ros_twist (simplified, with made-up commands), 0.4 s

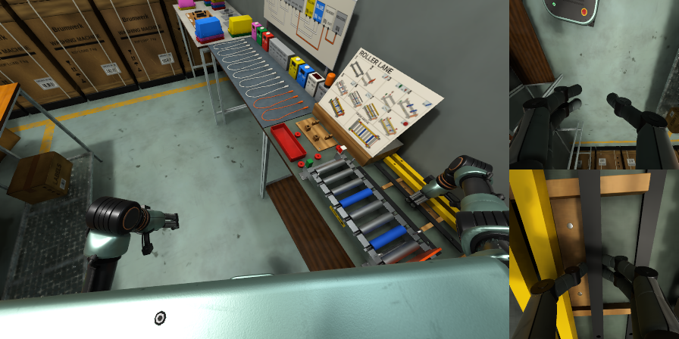R 392 -697 15, 0 0 -100, -33 94 0, 17, tips 0 -17 145, 12 18 146, -12 17 147. L 330 269 129, 21 0 -98, -15 99 -3, 36, tips 0 27 145, 12 -26 146, -12 -26 147. Base. Camera 123 -7 731, 56 -4 -83, -8 -100 0

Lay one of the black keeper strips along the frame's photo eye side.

right_twist: {linear: {x: -0.003, y: 0.002, z: 0.092}, angular: {x: 0.02, y: 0.01, z: 0.00}}
right_gripper: {position: 0.002}
right_thumb: {thumb_x: 0.000, thumb_y: 0.005, thumb_z: -0.002}
right_index: {index_x: 0.000, index_y: -0.003, index_z: -0.001}
right_middle: {middle_x: 0.000, middle_y: -0.004, middle_z: -0.002}
left_twist: {linear: {x: 0.000, y: 0.000, z: 0.000}, angular: {x: 0.00, y: 0.00, z: 0.00}}
left_gripper: {position: 0.036}
left_thumb: {thumb_x: 0.000, thumb_y: 0.000, thumb_z: 0.000}
left_index: {index_x: 0.000, index_y: 0.000, index_z: 0.000}
left_middle: {middle_x: 0.000, middle_y: 0.000, middle_z: 0.000}
cmd_vel: {linear: {x: 0.000, y: 0.000}, angular: {z: 0.000}}
